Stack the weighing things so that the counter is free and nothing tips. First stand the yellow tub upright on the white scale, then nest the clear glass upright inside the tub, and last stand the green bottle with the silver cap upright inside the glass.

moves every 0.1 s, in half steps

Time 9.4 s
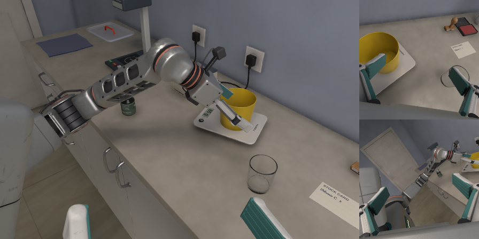C538 R501548289463507593587538532144e575611228 L542613409573567513517501402144e424614411

L519506366498526507500e545500483
L519506368498526507500e548502480
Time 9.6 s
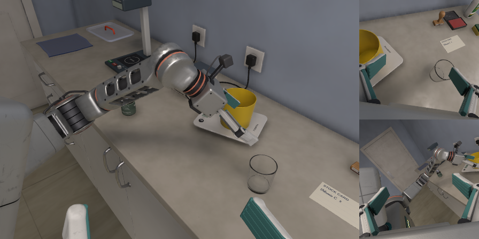C538 R501548289463507593587538532144e575611228 L544614397573568507510501400144e427614410

L517504382499522506500
L514504408498518504500
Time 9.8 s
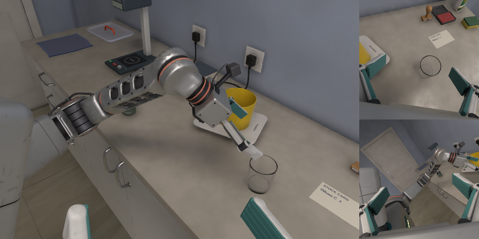C538 R501548289463507593587538532144e575611228 L545614389572570503504500400144e432614408

L509502440500512503500
L504502469
